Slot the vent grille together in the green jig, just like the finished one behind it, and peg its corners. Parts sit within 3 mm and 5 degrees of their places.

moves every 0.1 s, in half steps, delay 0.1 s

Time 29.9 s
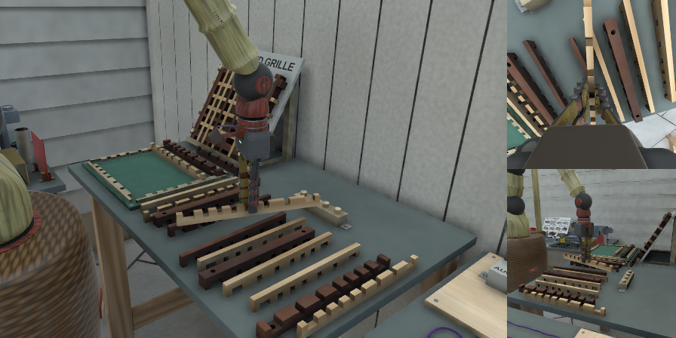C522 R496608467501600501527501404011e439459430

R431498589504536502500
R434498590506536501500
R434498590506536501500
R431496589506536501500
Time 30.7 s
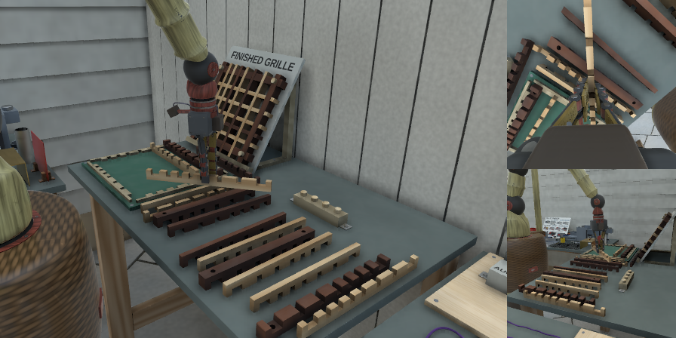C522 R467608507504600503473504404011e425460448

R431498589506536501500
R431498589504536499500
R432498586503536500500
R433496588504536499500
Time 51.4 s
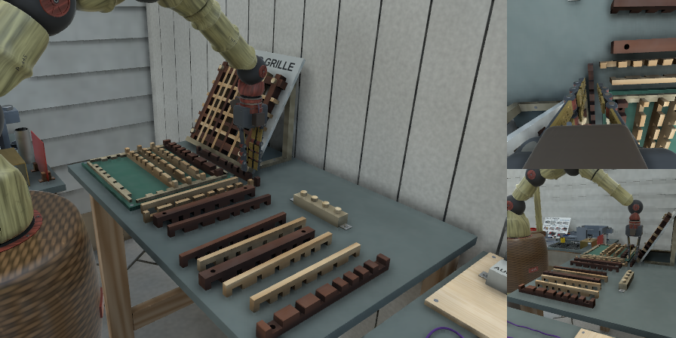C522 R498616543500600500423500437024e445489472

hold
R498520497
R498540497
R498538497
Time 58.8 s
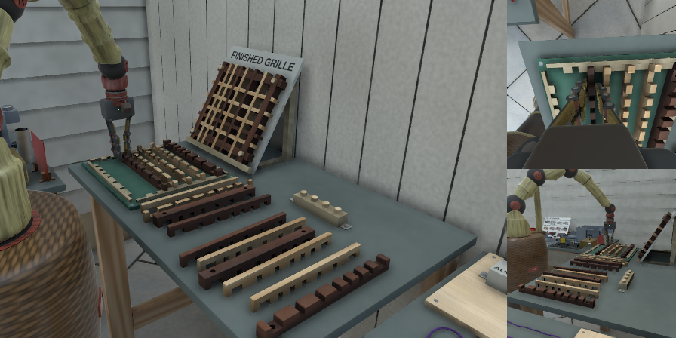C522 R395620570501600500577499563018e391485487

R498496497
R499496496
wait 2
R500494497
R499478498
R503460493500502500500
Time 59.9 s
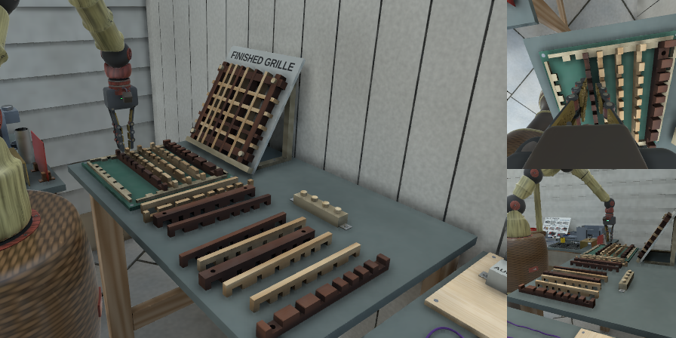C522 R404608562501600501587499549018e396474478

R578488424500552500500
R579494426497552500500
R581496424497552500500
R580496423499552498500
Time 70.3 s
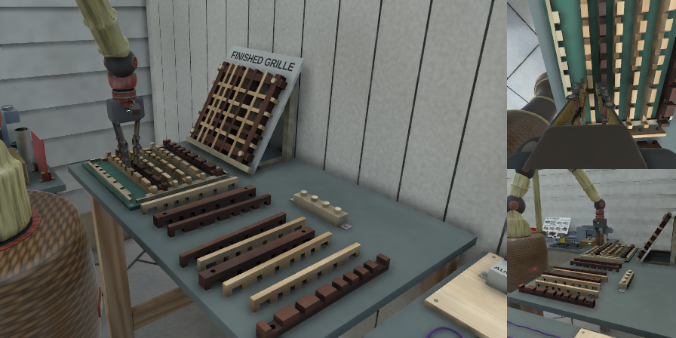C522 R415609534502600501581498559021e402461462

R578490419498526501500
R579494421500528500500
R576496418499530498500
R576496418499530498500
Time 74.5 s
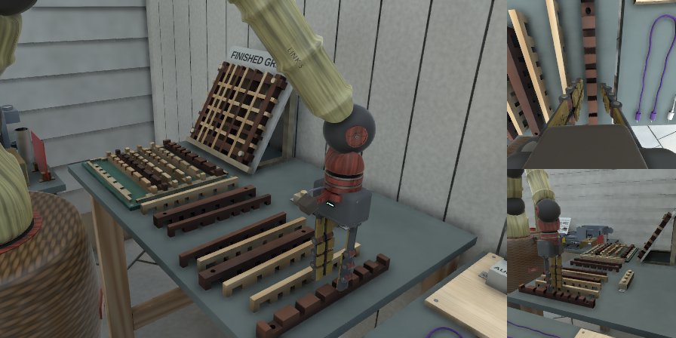C522 R538616410501600499564499423036e466471403

R497542500
R497540500
R502516499
R499500498
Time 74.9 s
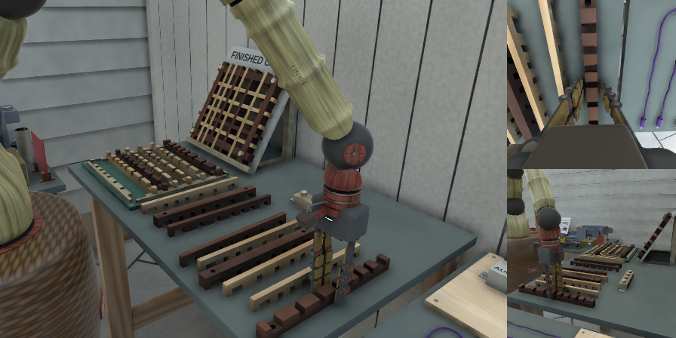C522 R539624410500600499564499423036e469475404

hold
hold
R498498501499500498464
R500498500
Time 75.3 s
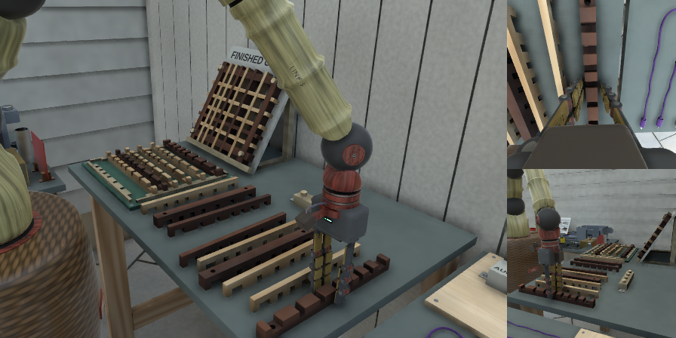C522 R538624410501600499564499423036e469475404

R499496498500500500500
hold
R497496500
hold
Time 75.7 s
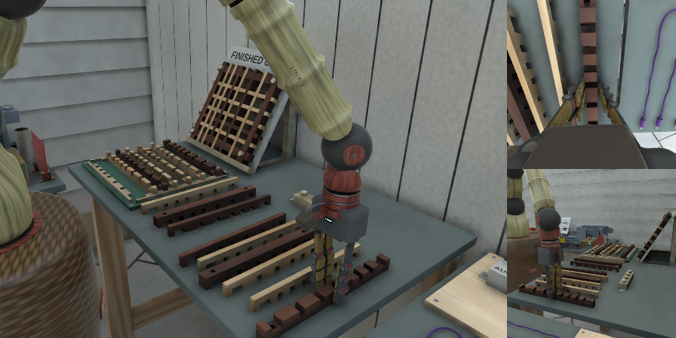C522 R538623409501600499564499423024e469475404

hold
Re517504503
hold
hold
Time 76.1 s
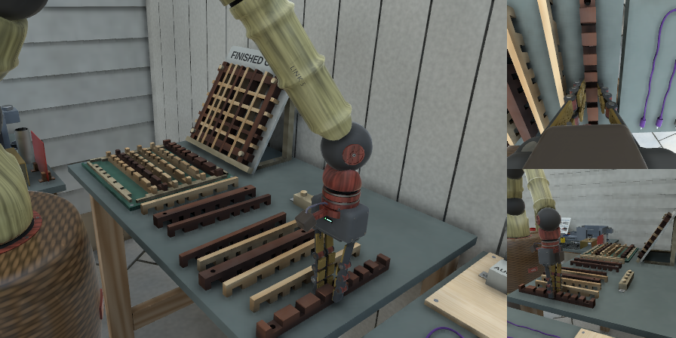C522 R538623410501600499564499423023e469475404

hold
hold
R497480500
R495460504
R480438517
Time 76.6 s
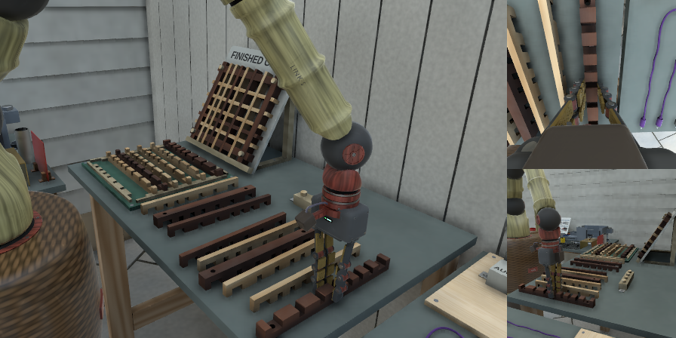C522 R538621410501600499564499423023e468472404

R460432534500498500500
R440444553500492500500
R425466567501484502500
R419484573500478503500
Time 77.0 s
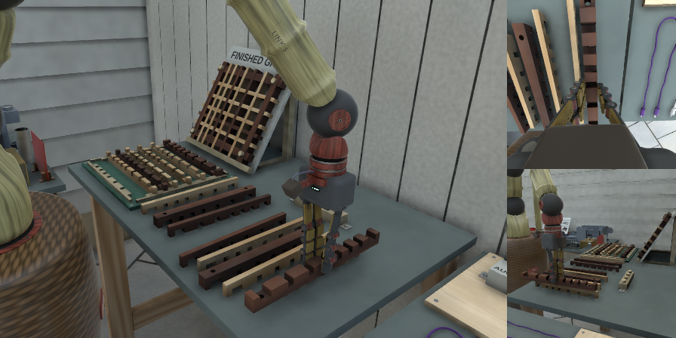C522 R529610418502600499567498426023e456462408

R421492572501474502500
R421498572502472503500
R418498571502470503500
R418498571502470503500
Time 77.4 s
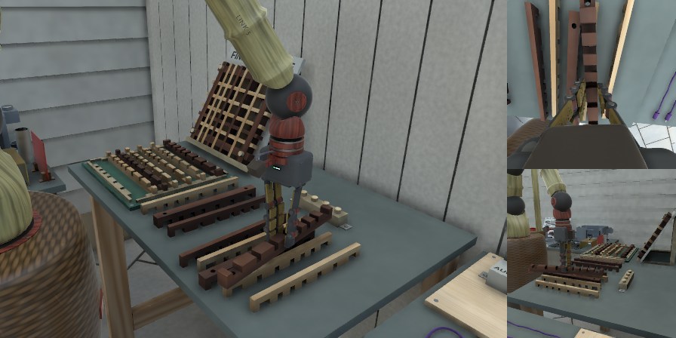C522 R512609434501600499580499440023e447458416

R418496571502470503500
R418498571502470503500
R418498571503470500500
R420498570503472500500
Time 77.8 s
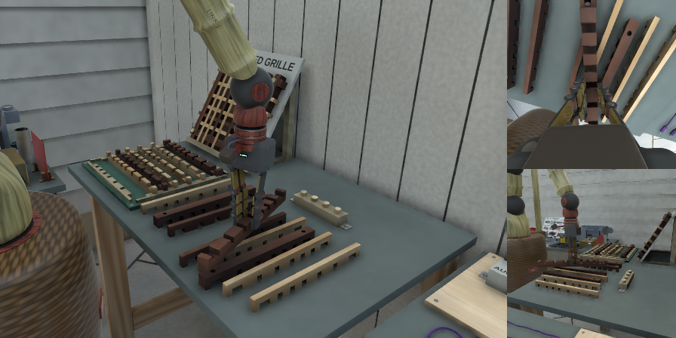C522 R494609450500600499592500460023e438455423

R417498570502472503500
R418498571502470503500
R419498573502470503500
R421496572502470503500
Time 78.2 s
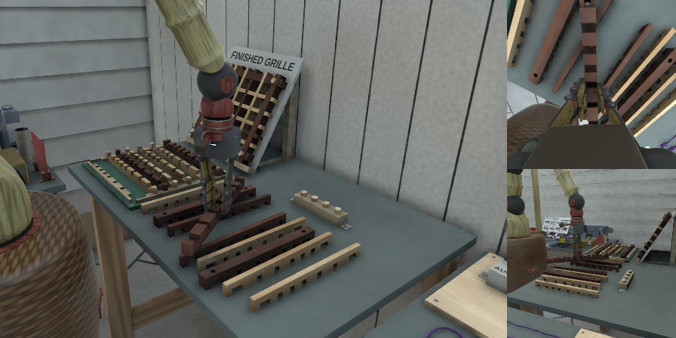C522 R477609465500600500598500480023e429453430

R420496570502470503500
R418496571502470503500
R418498571502470503500
R419498573502472503500
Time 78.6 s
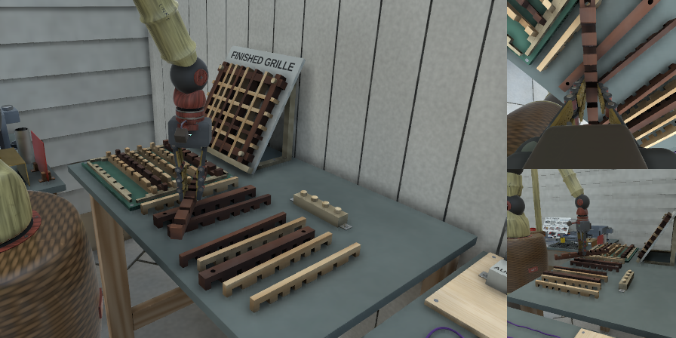C522 R460609481499600500600501502023e421453437

R419498573502472503500
R419496573502470503500
R419496573502470503500
R419496573502470503500
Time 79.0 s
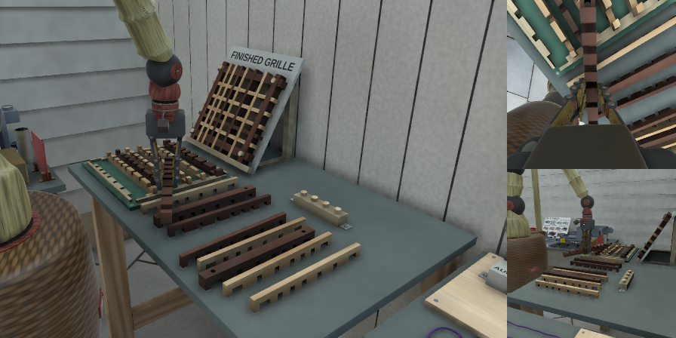C522 R442609497498600499597502524023e414454445

R418498571500470503500
R419498573500470503500
R418498571502470503500
R419498573502472503500
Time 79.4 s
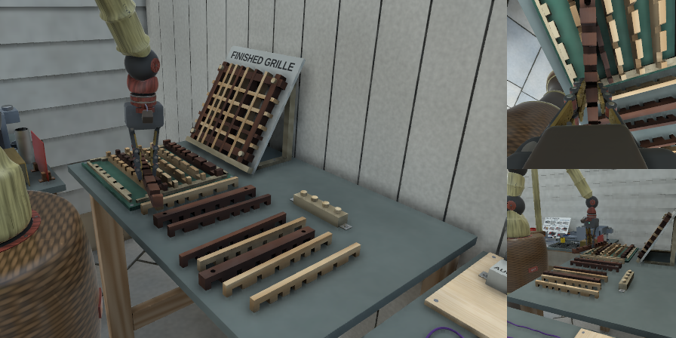C522 R425609512497600498589504545023e406457454

R418498571502474503500
R420504570501476502500
R425510567501480502500
R439520556501488502500
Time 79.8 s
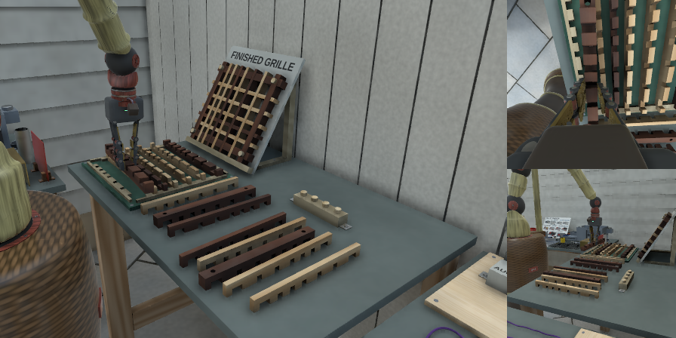C522 R408610527497600497580504560023e398462463

R458526540
R477528519
R492524503
R499512498501500502500
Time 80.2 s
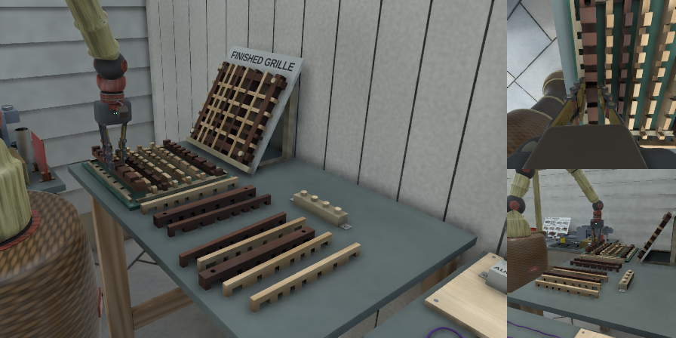C522 R400616535496600497577505563023e396467469

hold
hold
R499498498
hold
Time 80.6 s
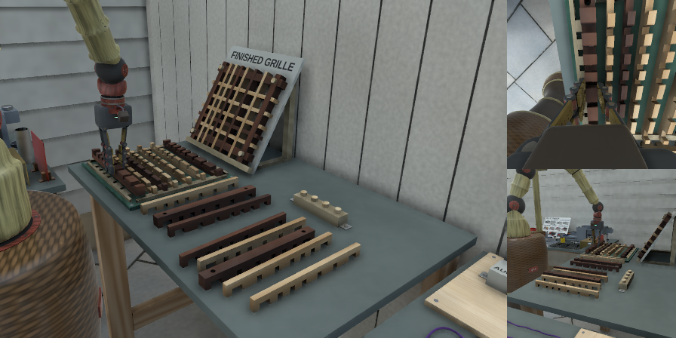C522 R400617535496600497577505563023e396468469

hold
R500496497
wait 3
R499498496
R501502494503500500500
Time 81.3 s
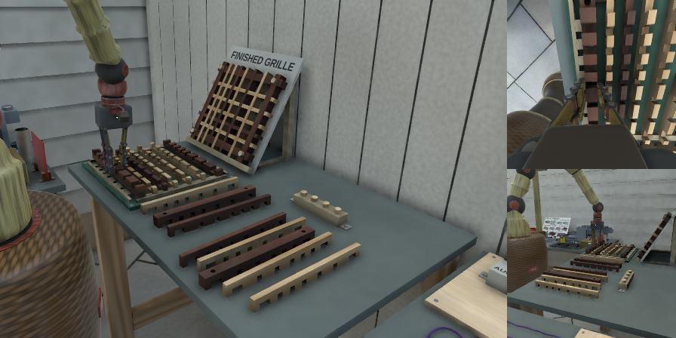C522 R401617535496600497577505563023e396468469

R501504494503498500500
R500504497
R500502497
R501502494499500498500
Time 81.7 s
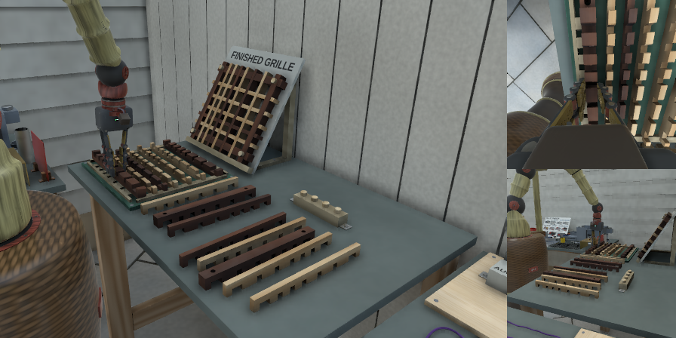C522 R401619534495600498577505564023e397468470

R501502494
R502502496
R500502497498502497500
R499502498501502494500
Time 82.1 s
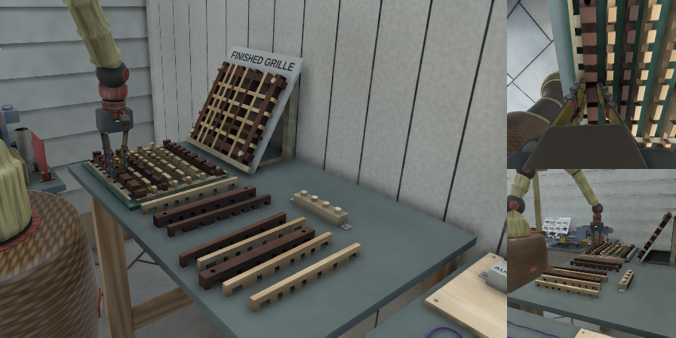C522 R401620534496600498577504564023e397469470

R496500498505500494500
R495500496506500495500
R498500497505500496510
R498500497502500499507
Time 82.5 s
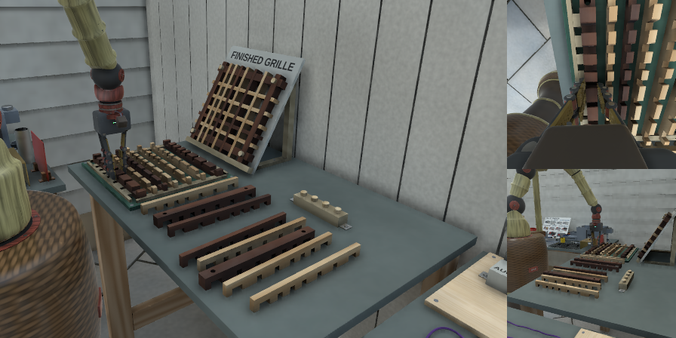C522 R401621534501600500577499564023e395469470

hold
hold
hold
hold
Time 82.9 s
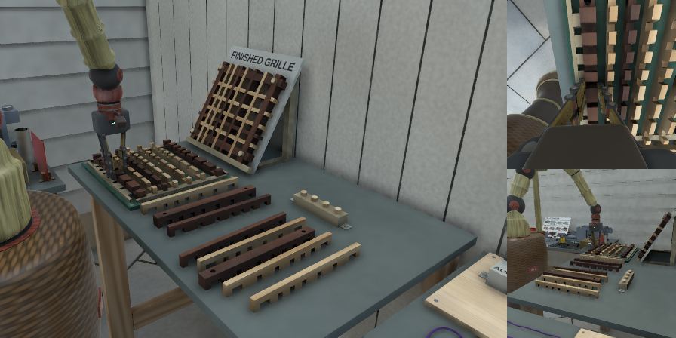C522 R401621534501600500577499564028e395469470

hold
hold
hold
hold
R498484497
